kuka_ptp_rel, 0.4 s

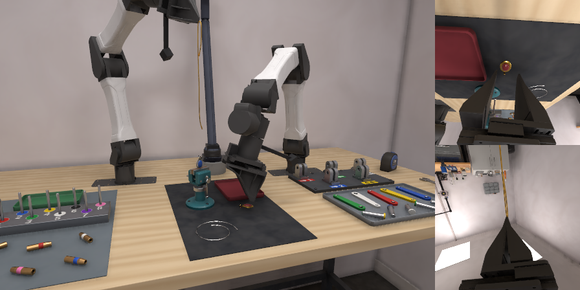R joints 38 -14 72 44 96 -4, 360 -95 1265, 83 51 -22, -54 84 -9, 0. L joints 43 17 104 45 78 -48, 329 46 857, 3 -31 -95, 100 -4 5, 37. Camera 984 -165 1132, -96 18 -21, 18 98 0

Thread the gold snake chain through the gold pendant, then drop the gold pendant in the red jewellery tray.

R: PTP_REL {A1 -2.20, A2 1.15, A3 -5.60, A4 3.73, A5 -2.33, A6 -0.58}
